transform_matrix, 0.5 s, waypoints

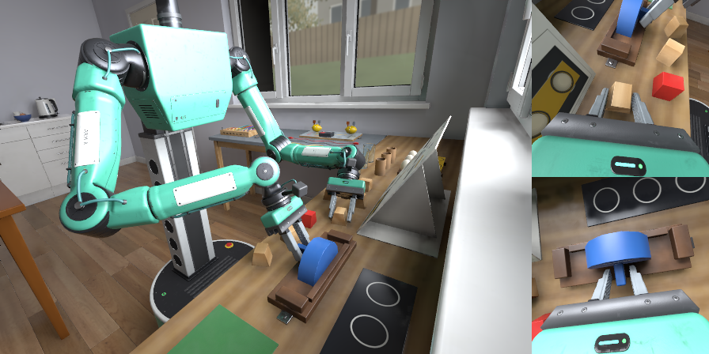R 614 -146 42, 50 0 -87, 0 -100 0, 34. L 614 78 19, 13 -74 -65, -98 -18 1, 43. Base. Camera 867 -570 430, -59 72 -37, 79 61 -8
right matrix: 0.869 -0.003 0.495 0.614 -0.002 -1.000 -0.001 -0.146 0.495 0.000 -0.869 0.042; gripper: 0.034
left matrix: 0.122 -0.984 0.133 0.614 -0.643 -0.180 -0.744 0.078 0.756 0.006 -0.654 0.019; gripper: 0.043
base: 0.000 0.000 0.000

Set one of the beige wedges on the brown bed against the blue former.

right matrix: 0.863 0.024 0.505 0.590 0.018 -1.000 0.018 -0.141 0.505 -0.006 -0.863 0.092; gripper: 0.062
left matrix: 0.181 -0.977 0.117 0.613 -0.627 -0.206 -0.752 0.073 0.758 0.063 -0.649 0.075; gripper: 0.033
